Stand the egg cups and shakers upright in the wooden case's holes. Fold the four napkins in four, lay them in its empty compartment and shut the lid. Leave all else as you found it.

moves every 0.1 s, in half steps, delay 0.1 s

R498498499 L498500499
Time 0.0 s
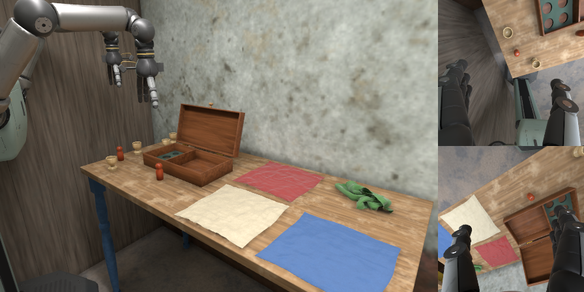C519 R437542497500600500456500590126t500425645i523574647m500574647r477574647e376477453 L373535593500600500543500410126t500576645i523426647m500426647r477426647e297469586

B502498502
B509492506
B518483511
B527475516
B535468521
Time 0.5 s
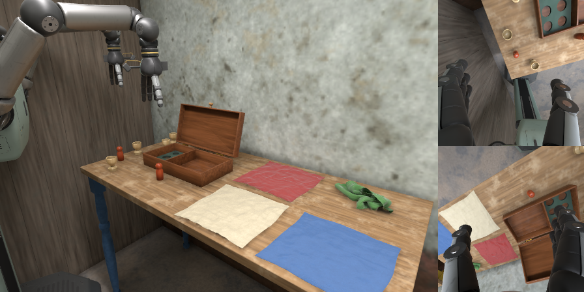C519 R442541499501600500454501589126t500425645i523574647m500574647r477574647e381477453 L376535594500600500545500411126t500576645i523426647m500426647r477426647e300469585

R502502496 B542463525
B545460527
L498498499 B547459528
B549457530
B548458529
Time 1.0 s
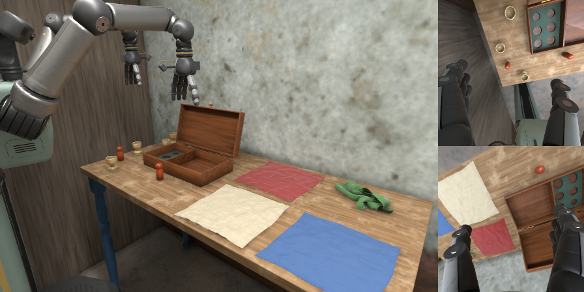C519 R472542507500600500446500584126t500425645i523574647m500574647r477574647e413477455 L397535595500600500554500416126t500576645i523426647m500426647r477426647e321469579

B545461527
B539465524
B533470520
B527476516
B518484511
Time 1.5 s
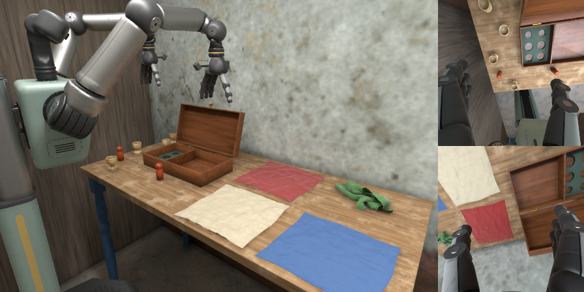C519 R499542517500600500438500579126t500425645i523574647m500574647r477574647e446477461 L416535598499600500562500421126t500576645i523426647m500426647r477426647e341469575

B509491506
hold
hold
hold
hold
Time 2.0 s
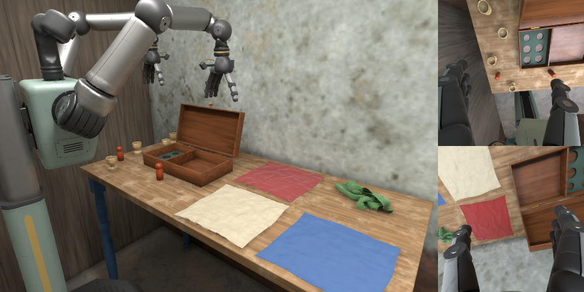C519 R502542519500600500437500578126t500425645i523574647m500574647r477574647e453477462 L418535599499600500563500422126t500576645i523426647m500426647r477426647e346469574

hold
hold
hold
hold
hold
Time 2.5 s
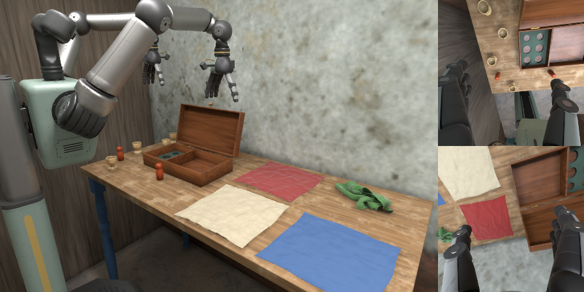C519 R503542520500600500437500578126t500425645i523574647m500574647r477574647e453477463 L419535599499600500563500422126t500576645i523426647m500426647r477426647e346469574

hold
E510508
E534527
E561549
E576561
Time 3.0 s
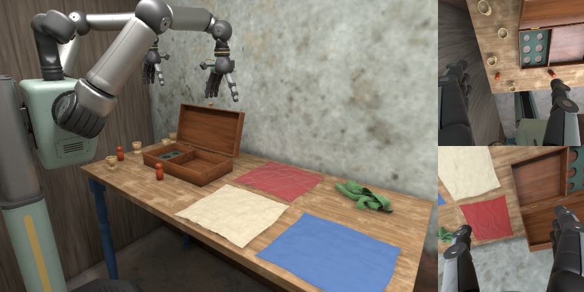C519 R503542519500600500437500578126t500425645i523574647m500574647r477574647e453477463 L418535599499600500563500422126t500576645i523426647m500426647r477426647e346469574

E569556
E545536
hold
hold
hold
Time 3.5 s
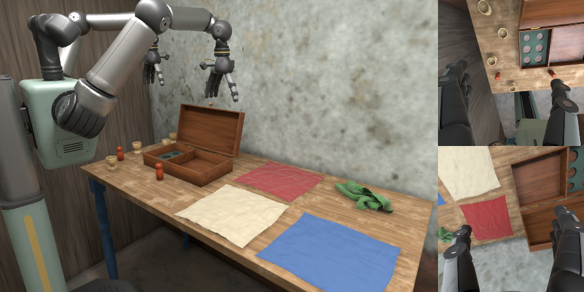C519 R502542519500600500437500578126t500425645i523574647m500574647r477574647e453477463 L418535599499600500563500422126t500576645i523426647m500426647r477426647e346469574

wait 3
Li500499500r500499500
Li500494497r500494497
Li500484492r500484492
Li500480488r500480488
Li500482489r500482489
Li500487491r500487491
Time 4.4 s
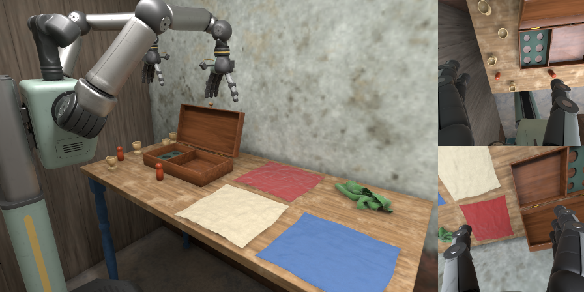C519 R502542519500600500437500578126t500425645i523574647m500574647r477574647e453477463 L418535599499600500563500422126t500576645i523413640m500426647r477413640e346469574

Li500492494r500492494
Li500495495r500495495
Li500497497r500497497
Ri500501500r500501500
Ri500507497r500507497
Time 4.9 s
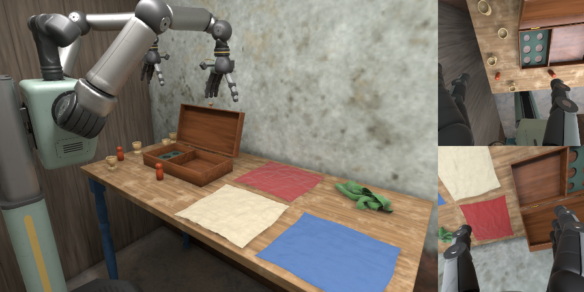C519 R502542519500600500437500578126t500425645i523574647m500574647r477574647e453477463 L418535599499600500563500422126t500576645i523399630m500426647r477399630e346469574

Ri500516492r500516492
Ri500518490r500518490
Ri500520487r500520487
Ri500514490r500514490
Ri500510492r500510492
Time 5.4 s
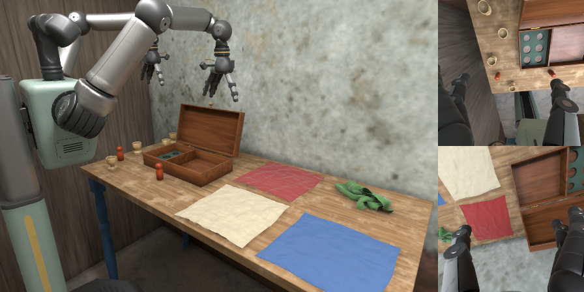C519 R502542519500600500437500578126t500425645i523593637m500574647r477593637e453477463 L418535599499600500563500422126t500576645i523398629m500426647r477398629e346469574

hold
hold
hold
hold
Re508494495 L499500498e499494510
R497500499e514488489 Le495488518
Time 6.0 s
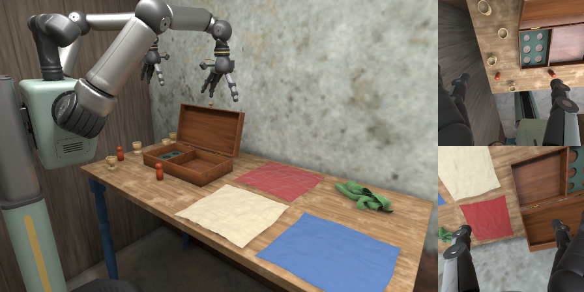C519 R502542519500600500437500578126t500424645i523602629m500574647r477602629e453477463 L418535599499600500563500422126t500576645i523398629m500426647r477398629e346469574

Re517484486 L497502499e494484523
R499502498e517482486 Le494484523
Re521478484 Le495480525
Re522478483 Le496478527
Re524476485 Le497476528
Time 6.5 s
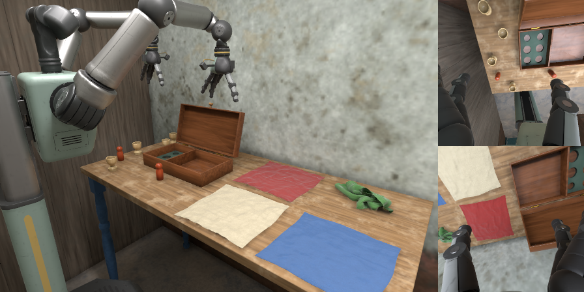C519 R503542519500600500437500578126t500424645i523602629m500574647r477602629e457472459 L418535599499600500563500422126t500576645i523398629m500426647r477398629e344464580

Re522476486 Le497476525
Re521476489 Le499476524
R496500498e520476490 Le499476524
Re518476491 Le500478522
Re517480494 Le502480518
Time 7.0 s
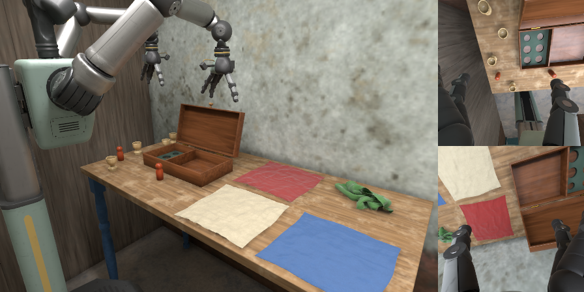C519 R503542520500600500437500578126t500424645i523602629m500574647r477602629e463465455 L418535599499600500563500422126t500576645i523398629m500426647r477398629e343458587

Re514484496 Le503482515
R499496498e512484497 L499498498e503484512
Re509488499 Le504488509
hold
Re503496501 Le502496503
